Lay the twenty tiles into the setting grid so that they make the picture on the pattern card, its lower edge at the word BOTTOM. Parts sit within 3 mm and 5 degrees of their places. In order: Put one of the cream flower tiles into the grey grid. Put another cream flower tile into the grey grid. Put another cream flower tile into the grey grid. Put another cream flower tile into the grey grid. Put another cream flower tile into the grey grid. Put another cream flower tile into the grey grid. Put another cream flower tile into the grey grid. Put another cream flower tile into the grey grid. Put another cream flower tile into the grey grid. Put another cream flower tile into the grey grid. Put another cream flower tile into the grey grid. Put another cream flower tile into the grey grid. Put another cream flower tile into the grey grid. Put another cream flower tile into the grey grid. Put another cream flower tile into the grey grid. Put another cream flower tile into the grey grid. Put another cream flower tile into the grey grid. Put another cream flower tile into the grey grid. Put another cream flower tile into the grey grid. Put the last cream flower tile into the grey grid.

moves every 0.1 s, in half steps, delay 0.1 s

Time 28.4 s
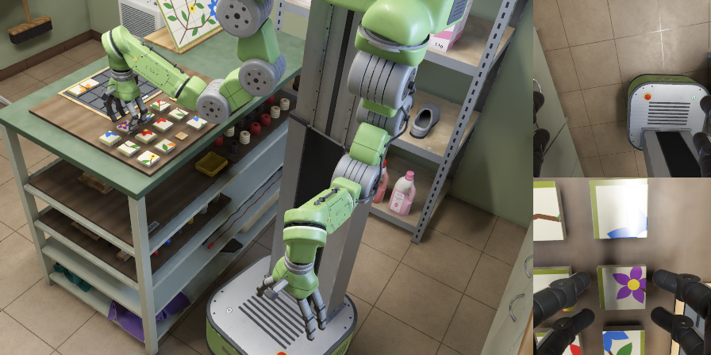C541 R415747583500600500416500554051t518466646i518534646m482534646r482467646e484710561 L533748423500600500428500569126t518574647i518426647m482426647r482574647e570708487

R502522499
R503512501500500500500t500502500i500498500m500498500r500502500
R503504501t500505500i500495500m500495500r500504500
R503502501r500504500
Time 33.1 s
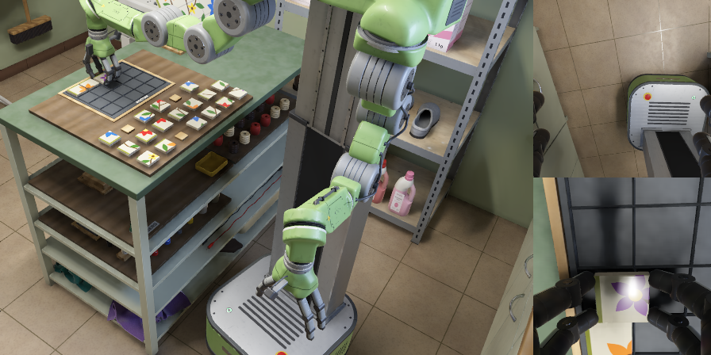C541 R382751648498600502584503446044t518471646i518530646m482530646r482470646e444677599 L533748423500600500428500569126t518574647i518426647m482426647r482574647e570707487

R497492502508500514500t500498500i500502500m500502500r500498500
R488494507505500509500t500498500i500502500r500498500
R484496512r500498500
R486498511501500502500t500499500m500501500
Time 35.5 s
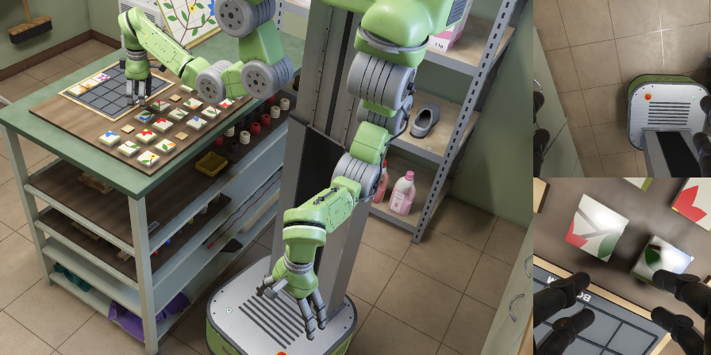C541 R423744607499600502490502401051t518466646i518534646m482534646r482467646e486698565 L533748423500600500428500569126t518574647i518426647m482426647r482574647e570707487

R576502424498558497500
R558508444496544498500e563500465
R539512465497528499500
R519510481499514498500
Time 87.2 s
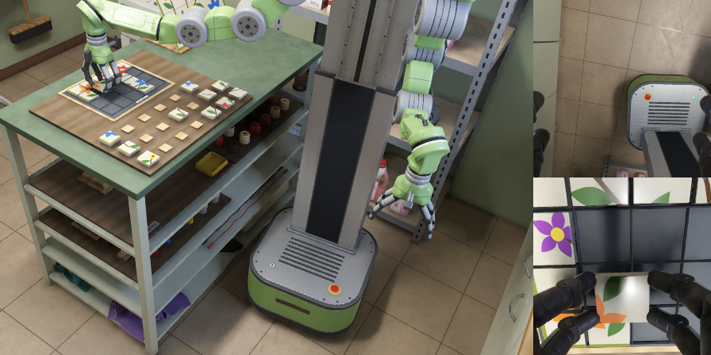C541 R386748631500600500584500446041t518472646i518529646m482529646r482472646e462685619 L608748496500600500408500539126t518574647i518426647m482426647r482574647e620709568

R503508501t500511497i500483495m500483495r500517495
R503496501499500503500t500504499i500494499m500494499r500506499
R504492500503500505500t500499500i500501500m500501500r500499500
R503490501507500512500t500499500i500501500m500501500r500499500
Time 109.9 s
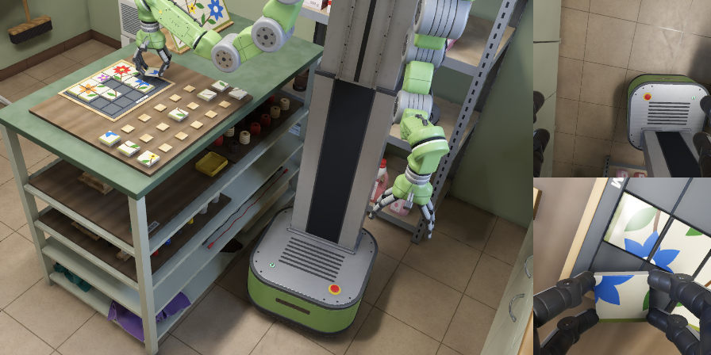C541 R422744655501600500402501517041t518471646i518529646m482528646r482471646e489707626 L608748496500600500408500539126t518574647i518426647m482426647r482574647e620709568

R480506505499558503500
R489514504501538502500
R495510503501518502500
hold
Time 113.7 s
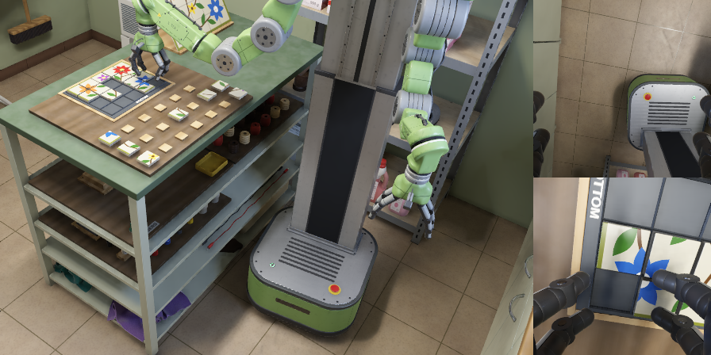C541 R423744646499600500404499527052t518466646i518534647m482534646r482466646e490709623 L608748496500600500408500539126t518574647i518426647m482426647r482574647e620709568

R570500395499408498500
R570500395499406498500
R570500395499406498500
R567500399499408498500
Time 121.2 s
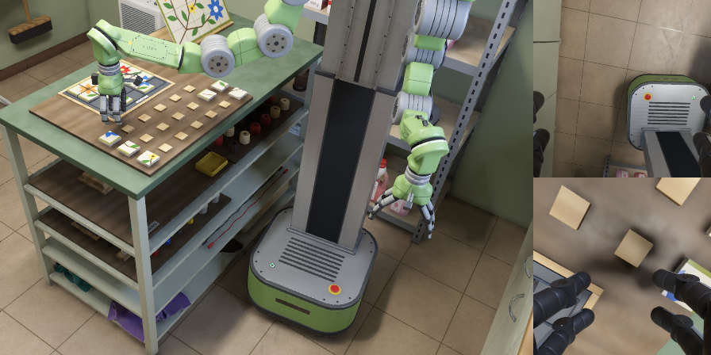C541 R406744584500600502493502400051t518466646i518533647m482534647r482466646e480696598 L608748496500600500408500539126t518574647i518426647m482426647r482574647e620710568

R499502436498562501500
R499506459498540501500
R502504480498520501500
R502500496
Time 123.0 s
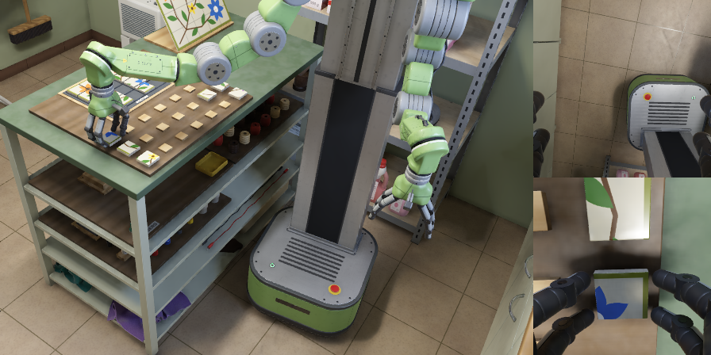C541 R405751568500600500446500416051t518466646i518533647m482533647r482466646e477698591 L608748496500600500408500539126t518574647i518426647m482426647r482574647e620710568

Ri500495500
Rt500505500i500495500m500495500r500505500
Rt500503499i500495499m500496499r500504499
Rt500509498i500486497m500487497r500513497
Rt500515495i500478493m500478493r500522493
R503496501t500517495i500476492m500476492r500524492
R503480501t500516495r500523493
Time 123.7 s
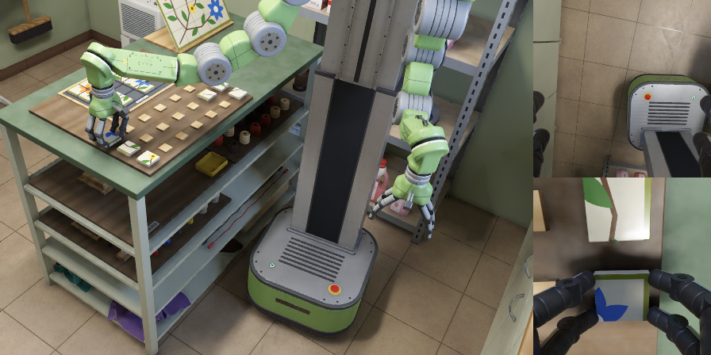C541 R405752568500600500446500416042t518471646i518529647m482529646r482471646e478699591 L608748496500600500408500539126t518574647i518426647m482426647r482574647e620710568

R503464505500498500500m500477493
R506460517500490500500
R513468537500480500500
R521480567500464500500
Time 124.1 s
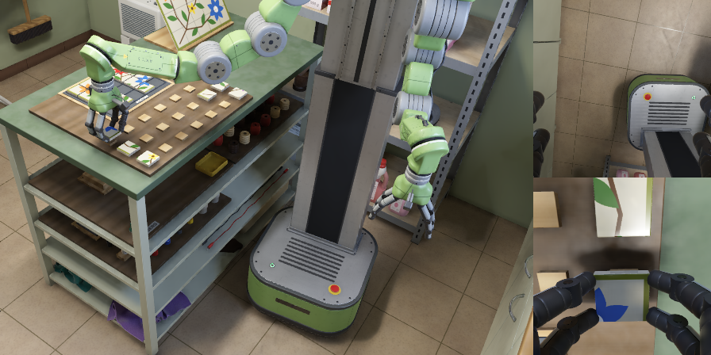C541 R405746569500600500448500414041t518471646i518529646m482529646r482471646e478697592 L608748496500600500408500539126t518574647i518426647m482426647r482574647e620710568

R530492592500450500500
R534498608499440498500
R535498617501436497500
R536500618502436499500
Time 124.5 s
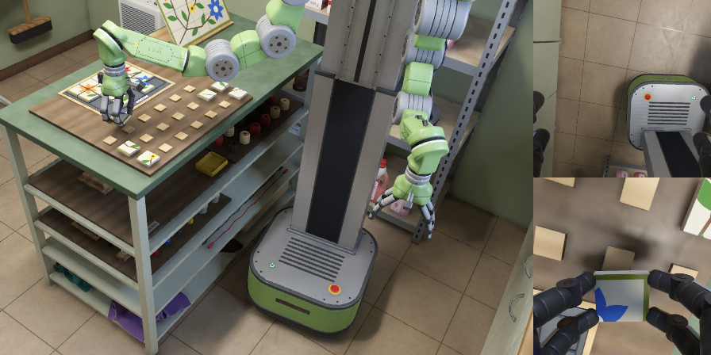C541 R410744587499600499480499402041t518471646i518529646m482529646r482471646e484700600 L608748496500600500408500539126t518574647i518426647m482426647r482574647e620710568

R536500618502436499500
R536500618502434499500
R536500618502434499500
R538500617502434499500
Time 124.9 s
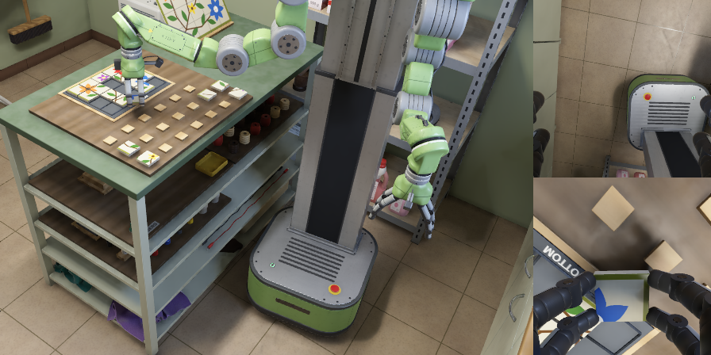C541 R418744612500600499528499404041t518471646i518529646m482529646r482471646e492700610 L608748496500600500408500539126t518574647i518426647m482426647r482574647e620710568

R535498617502434499500
R536498614502438499500
R532500604503444501500
R524510579503456501500
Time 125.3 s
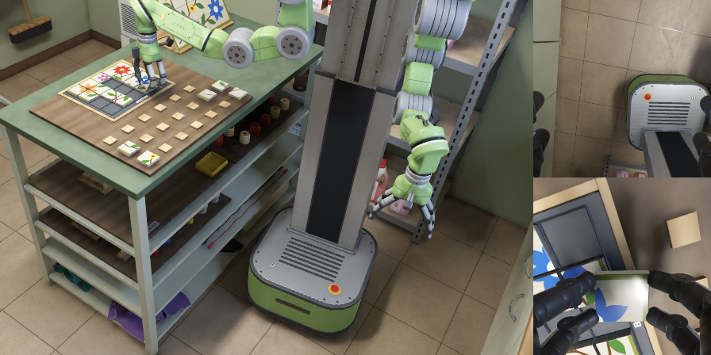C541 R425744637500600499569499428041t518471646i518529646m482529646r482471646e497697617 L608748496500600500408500539126t518574647i518426647m482426647r482574647e620710568

R517516551502472499500
R509510523500486500500
R504502507
hold
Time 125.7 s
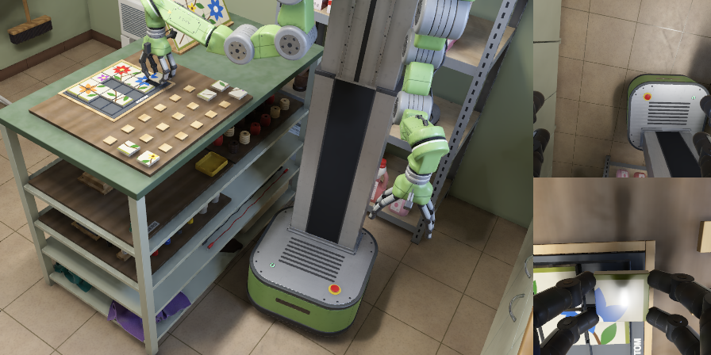C541 R429746649500600499584499446041t518471646i518529646m482529646r482471646e499697621 L608748496500600500408500539126t518574647i518426647m482426647r482574647e620710568

hold
R502514499503502501500e503496498 Le500502500
R503528501
R503522501
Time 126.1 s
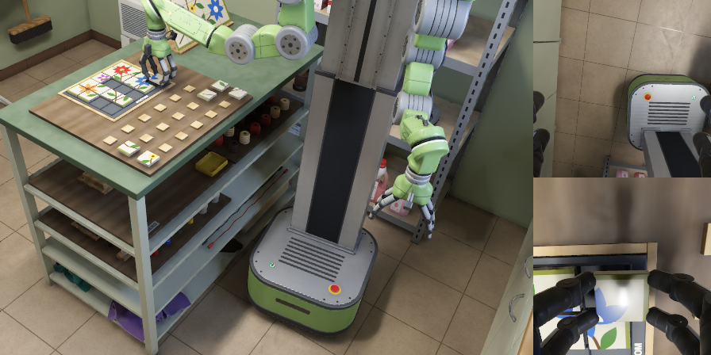C541 R429749649500600500584500446041t518471646i518529646m482529646r482471646e499697620 L608748496500600500408500539126t518574647i518426647m482426647r482574647e620710568

R503510501t500512497i500482495m500483495r500517495
R502500499502500503500t500504499i500494499m500494499r500506499
R502494499505500504500t500499500i500501500m500501500r500499500
R504490500508500509500t500499500i500501500m500501500r500499500
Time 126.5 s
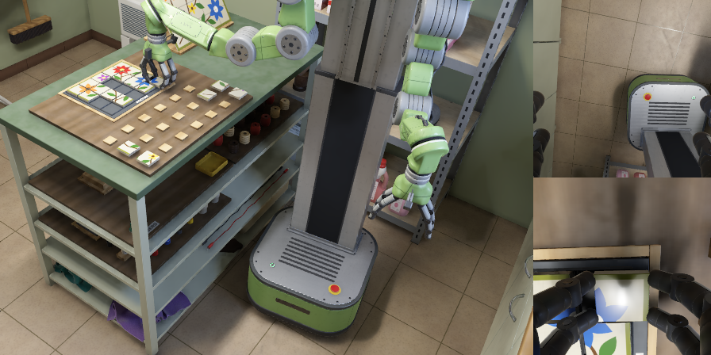C541 R429751649499600502584502446043t518471646i518529647m482529646r482470646e500698620 L608748496500600500408500539126t518574647i518426647m482426647r482574647e620710567

R503492501509500515500t500498500i500501500m500501500r500499500
R496494505508500514500t500498500i500502500m500502500r500498500
R487494510506500510500t500498500i500502500m500502500r500498500
R484496512i500503500m500502500r500498500
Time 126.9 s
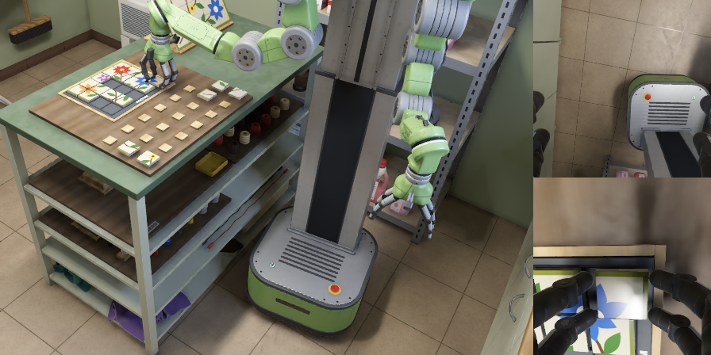C541 R428749650490599508583512446047t518468646i518532647m482532646r482468646e505700618 L608748496500600500408500539126t518574647i518426647m482426647r482574647e620710568

R484500512i500502500
R491500508
hold
Rt500499500
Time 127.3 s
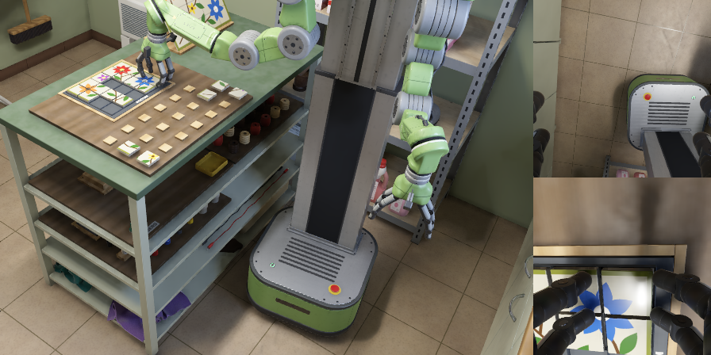C541 R425749652489599508583514446050t518467646i518534647m482533646r482467646e502700619 L608748496500600500408500539126t518574647i518426647m482426647r482574647e620710567

hold
R503496498499500498500m500501500
R514480492493498488500r500499500
R522464487485498479500
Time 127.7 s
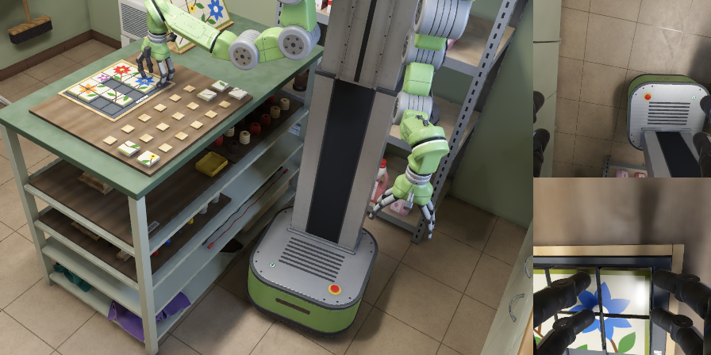C541 R425749651490599507583512446051t518466646i518534647m482533646r482467646e502700619 L608748496500600500408500539126t518574647i518426647m482426647r482574647e620710567

R517458490487500482500
R507466496
R504480500
hold
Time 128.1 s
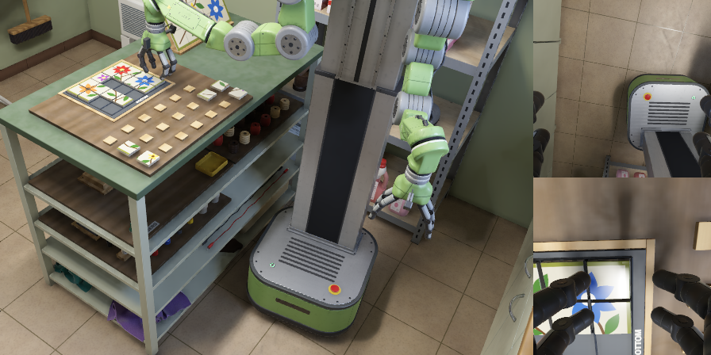C541 R428741649500600501584501446051t518466646i518534647m482534646r482466646e499694620 L608748496500600500408500539126t518574647i518426647m482426647r482574647e620710567

hold
hold
B500500499
B495504490
B488509477
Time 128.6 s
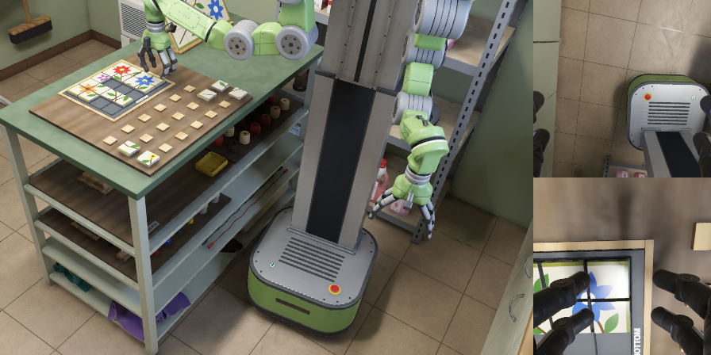C541 R429741650500600501584500446051t518466646i518534647m482534646r482466646e498693621 L608748496500600500408500540126t518574647i518426647m482426647r482574647e620710567

B484513470
B487510476
hold
hold
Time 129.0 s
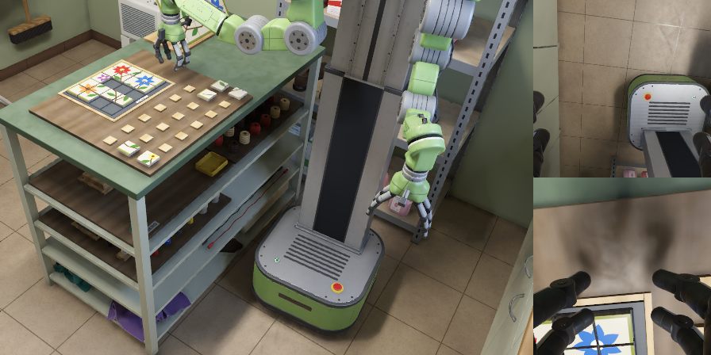C541 R439740665500600500580500440051t518466646i518534647m482534646r482466646e506693630 L607748498500600500411500546126t518574647i518426647m482426647r482574647e623710568

hold
hold
hold
hold
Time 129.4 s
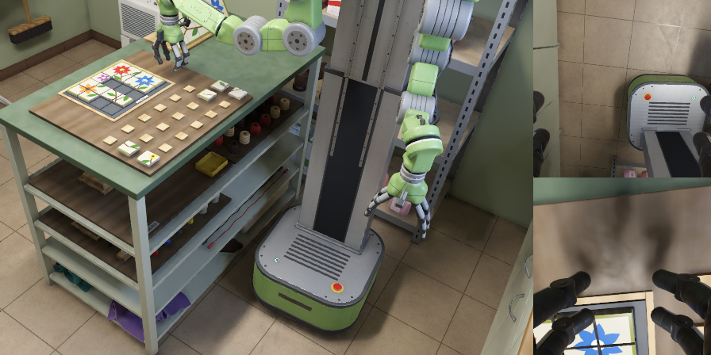C541 R437742663501600501580500440051t518466646i518534647m482534646r482466646e506693630 L605748497500600500411500546126t518574647i518426647m482426647r482574647e623710568

hold
hold
hold
hold
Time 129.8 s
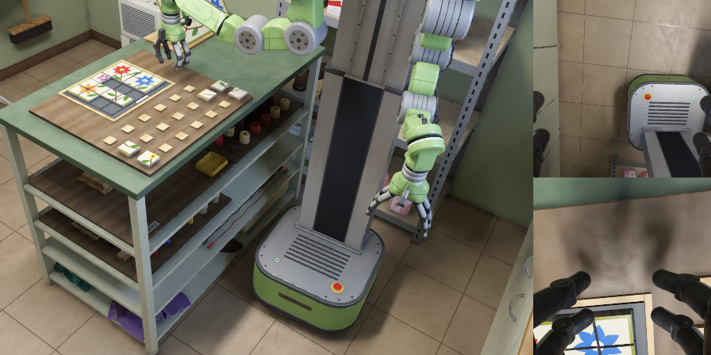C541 R438741664500600500580500440051t518466646i518534647m482534646r482466646e506693630 L607748498500600500411500546126t518574647i518426647m482426647r482574647e623710568

R516500492500512500500
R540502485500528500500
R572504476500550500500
R598506465500570500500
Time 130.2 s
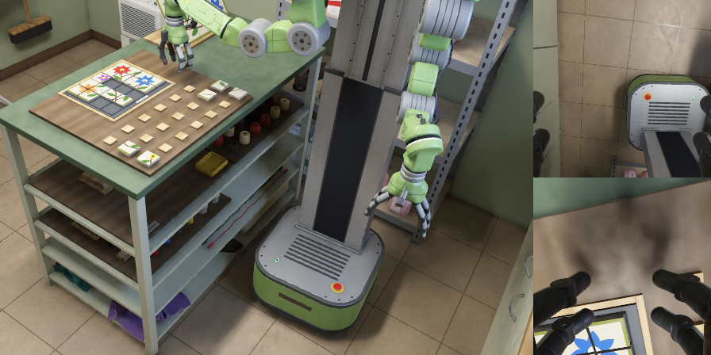C541 R443742661500600501570500429051t518466646i518534647m482534646r482466646e509695628 L606748497500600500411500546126t518574647i518426647m482426647r482574647e623710568

R614508457500582500500
R619508454500588500500
R621510453499590498500
R619510454496590498500
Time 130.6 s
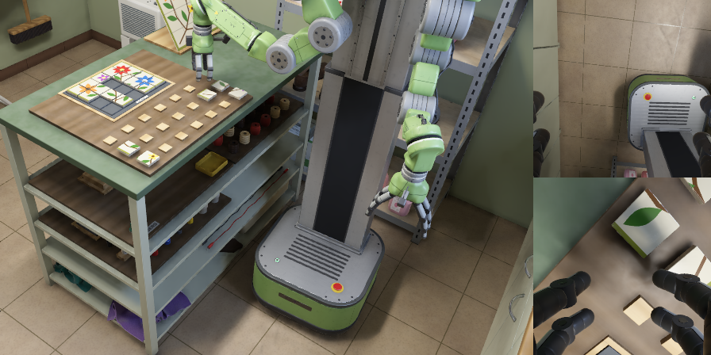C541 R468743652499600501516502401051t518466646i518534647m482534646r482466646e531701618 L606748497500600500411500546126t518574647i518426647m482426647r482574647e623710568

R614506457496586498500
R606504459498580497500
R580508470498560497500
R551512481498538497500
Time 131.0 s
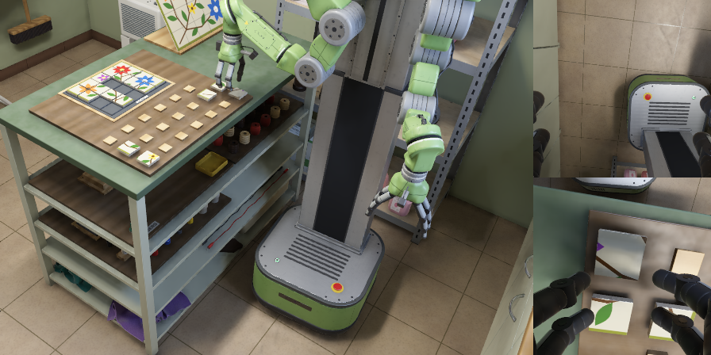C541 R491744643499600501457500410051t518466646i518534647m482534646r482466646e552703605 L606748497500600500411500546126t518574647i518426647m482426647r482574647e623710568

R524510490499520498500
hold
hold
hold
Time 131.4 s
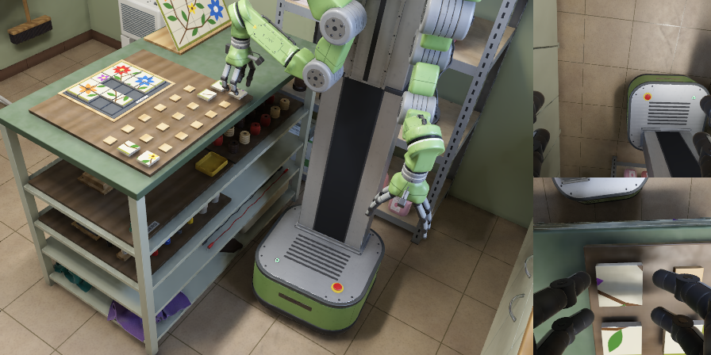C541 R495745641499600500446500416051t518466646i518534647m482534646r482466646e558704601 L606748497500600500411500546126t518574647i518426647m482426647r482574647e623710568

R501500502
hold
R501502502
R499504503
R499502503
hold
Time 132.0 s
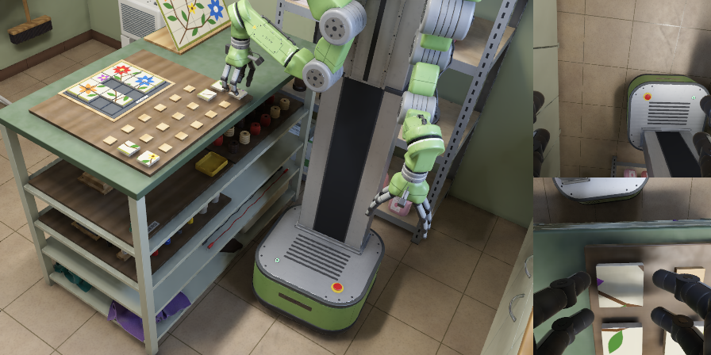C541 R496746641500600500446500416051t518466646i518534647m482534646r482466646e558704601 L606748497500600500411500546126t518574647i518426647m482426647r482574647e623710568

hold
R503518501
R504532502499498498500
R503526501
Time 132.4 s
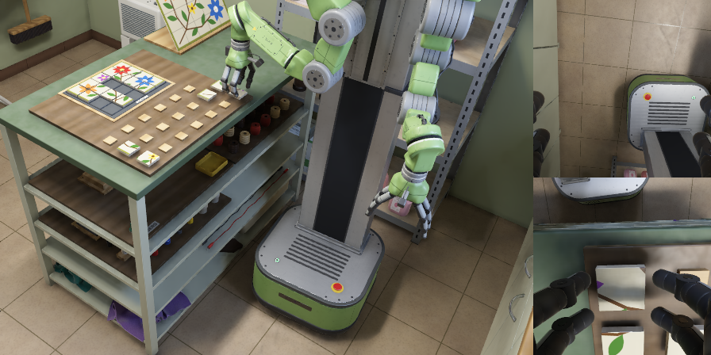C541 R496749641500600500446500416051t518466646i518534647m482534646r482466646e558705601 L606748497500600500411500546126t518574647i518426647m482426647r482574647e623710568

R500514500500500500500t500502500i500497500m500498500r500502500
R501508502t500505500i500495500m500495500r500505500
R501504502i500495500
Rt500505500i500495500m500495500r500505500
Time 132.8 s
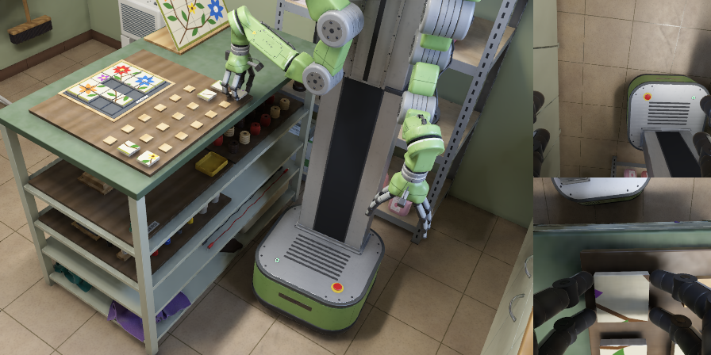C541 R496752641500600500447500415045t518469646i518531647m482531646r482469646e558706601 L606748497500600500411500546126t518574647i518426647m482426647r482574647e623710568

Rt500501500i500498500m500499500r500501500
Rt500507499i500490498m500490498r500510498
Rt500513496i500481494m500481495r500519495
Rt500517495i500475492m500476493r500524493
hold
Ri500477493
R498498501
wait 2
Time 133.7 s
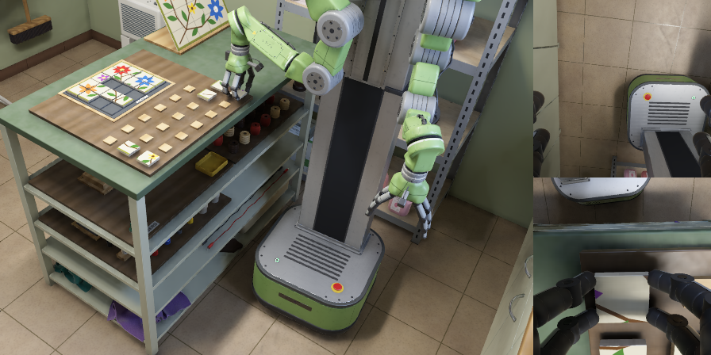C541 R496751641500600500447500415041t518471646i518529646m482529646r482471646e558707601 L606748497500600500411500546126t518574647i518426647m482426647r482574647e623710568

hold
R500482500
R498466501
R484464500500492500500
R462470502500482500500
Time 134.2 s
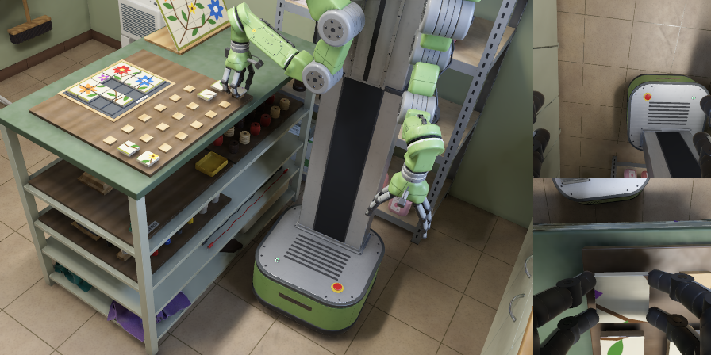C541 R496748641500600500447500415041t518471646i518529646m482529646r482471646e558705601 L606748497500600500411500546126t518574647i518426647m482426647r482574647e623710568

R428484501500468500500
R399494502500456500500
R382498501500448500500
R374500501498446501500
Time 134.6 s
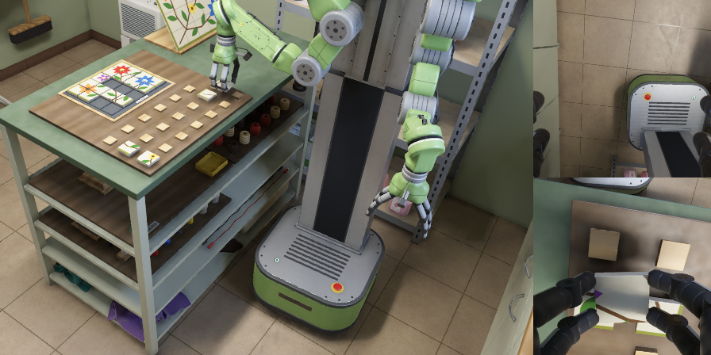C541 R481744641501600500467501406041t518472646i518529646m482529646r482471646e547704610 L607748497500600500411500546126t518574647i518426647m482426647r482574647e623710568

R372500500498444501500
R372498500499444503500
R373496502500444504500
R374496501500444504500
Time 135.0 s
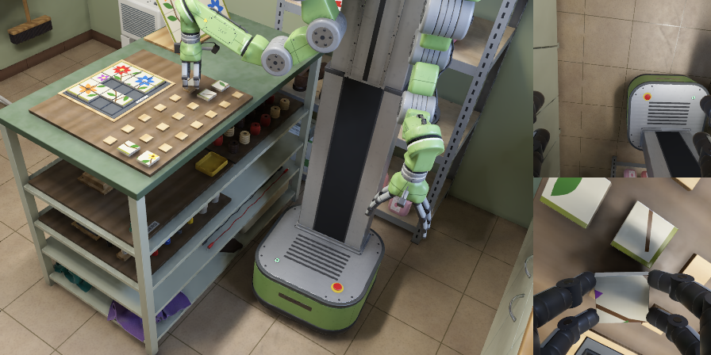C541 R454744641502600500507500400041t518472646i518529646m482529646r482471646e523703619 L606748497500600500411500546126t518574647i518426647m482426647r482574647e623710568

R374496501500444504500
R373498502499444503500
R373498502499444503500
R374496501500444504500
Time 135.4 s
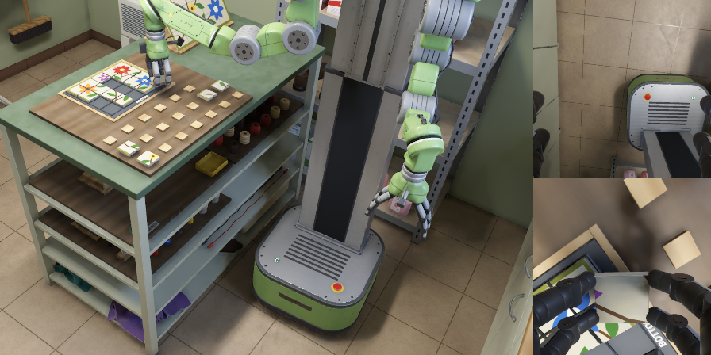C541 R427744641502600500547499412041t518472646i518529646m482529646r482471646e499697624 L606748497500600500411500546126t518574647i518426647m482426647r482574647e623710568

R380496502499446505500
R392498502499450505500
R419504502500462507500
R447512501501476506500
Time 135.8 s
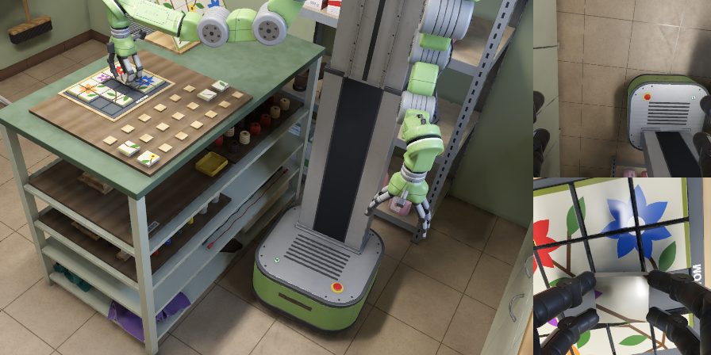C541 R401745641503600500578498437041t518472646i518529646m482529646r482471646e475686627 L606748497500600500411500546126t518574647i518426647m482426647r482574647e623710568

R476510503500488504500
R494502501
hold
hold
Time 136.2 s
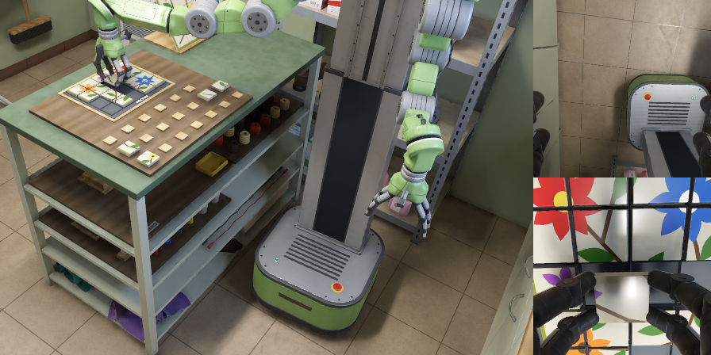C541 R393747641501600500585499447041t518472646i518529646m482529646r482471646e469681627 L606748497500600500411500546126t518574647i518426647m482426647r482574647e623710568

hold
hold
hold
R504496502
hold
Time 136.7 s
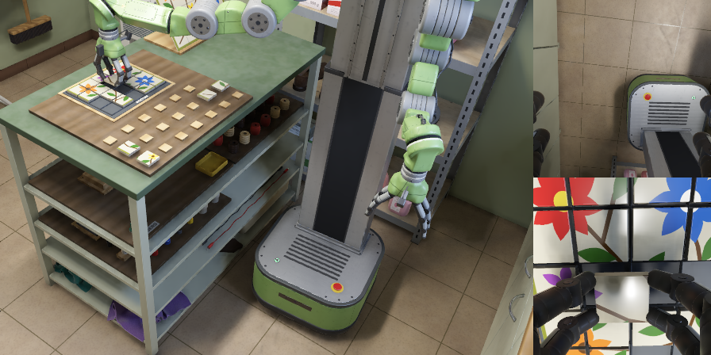C541 R393747641500600500584500446041t518472646i518529646m482529646r482471646e469682627 L606748497500600500411500546126t518574647i518426647m482426647r482574647e623710568

hold
hold
R503512501
R503526501
R503520501
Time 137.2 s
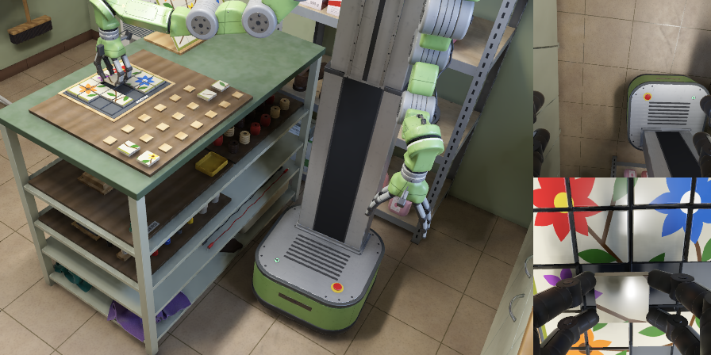C541 R393748641500600501584500446041t518472646i518529646m482529646r482471646e469682627 L606748497500600500411500546126t518574647i518426647m482426647r482574647e623710568

R503508501t500512496i500483495m500483495r500517495
R503498501502502503500t500504499i500494499m500494499r500506499
R504492500504502507500t500499500i500501500m500501500r500499500
R504490500507500512500t500499500i500501500m500501500r500499500
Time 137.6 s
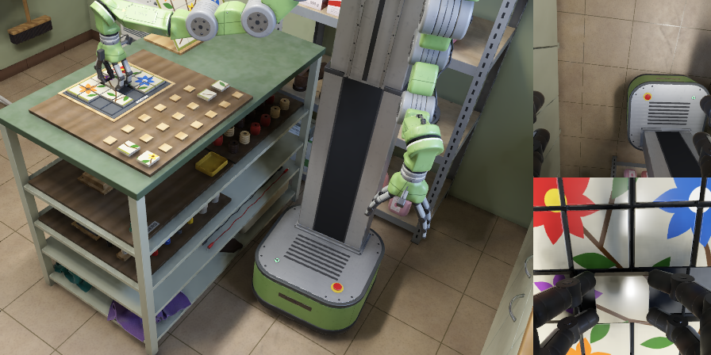C541 R393751641500600501584501446042t518471646i518529646m482529646r482471646e470684627 L606748497500600500411500546126t518574647i518426647m482426647r482574647e623710568

R503492501509500515500t500498500i500501500m500501500r500499500
R496494505508500514500t500498500i500502500m500502500r500498500
R487494510505500509500t500497500i500503500m500503500r500497500
R484496512503500505500t500498500
